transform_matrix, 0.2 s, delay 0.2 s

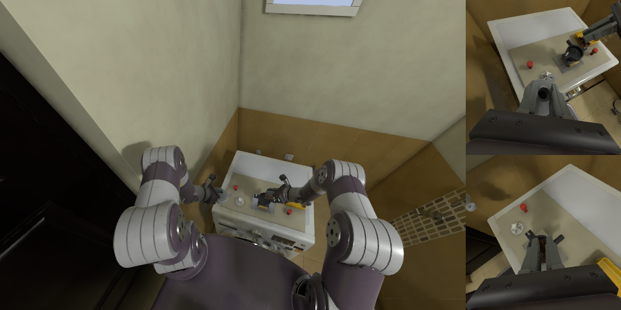R 468 -39 151, 33 60 -73, 87 -49 -1, 15. L 356 203 193, 56 -40 -72, -57 -82 1, 27. Base. Camera -6 27 923, 64 21 -74, 31 -95 1
right matrix: 0.362 0.873 0.328 0.468 0.635 -0.488 0.599 -0.039 0.682 -0.009 -0.731 0.151; gripper: 0.015
left matrix: 0.593 -0.575 0.565 0.356 -0.411 -0.818 -0.402 0.203 0.693 0.007 -0.721 0.193; gripper: 0.027
base: 0.000 0.000 0.000

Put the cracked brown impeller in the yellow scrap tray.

right matrix: 0.481 0.761 0.436 0.512 0.559 -0.649 0.517 -0.132 0.676 -0.005 -0.737 0.155; gripper: 0.009
left matrix: 0.593 -0.574 0.565 0.357 -0.411 -0.819 -0.401 0.202 0.693 0.006 -0.721 0.193; gripper: 0.017
